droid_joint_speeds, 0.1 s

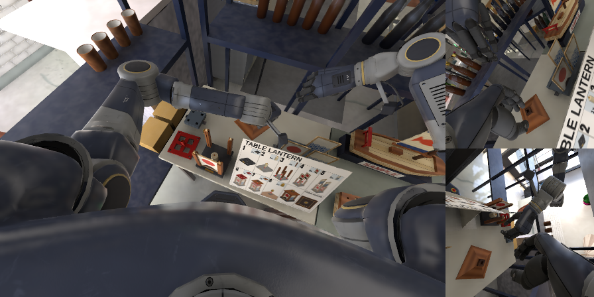R joints 66 77 -77 88 116 -77 -103, 496 -233 400, 46 19 -87, -37 93 1, 24, tips 15 27 124, 23 66 126, 7 66 125, -10 40 66, -22 39 59. L joints 6 74 -96 98 37 -69 55, 433 -112 295, 13 9 -99, -73 69 -3, 24, tips 15 -27 124, 23 -67 125, 6 -66 125, -10 -40 66, -22 -39 60. Torso joints 749. Base. Head 8 67. Camera 92 6 806, 38 5 -92, 14 -99 0

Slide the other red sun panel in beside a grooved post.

[0.00, 0.03, 0.04, -0.04, 0.03, -0.05, -0.01, 0.74, 0.000, 0.000, 0.000, 0.000, 0.000, 0.000, 0.000, 0.000, 0.000, 0.000, 0.000, 0.000, 0.000, 0.000, 0.000, -0.98, -0.15, 0.18, -0.87, -0.21, -0.26, 0.67, 0.74, 0.000, 0.000, 0.000, 0.000, 0.000, 0.000, 0.000, 0.000, 0.000, 0.000, 0.000, 0.000, 0.000, 0.000, 0.000, -0.009, 0.000, 0.000, 0.00, 0.00, 0.00]
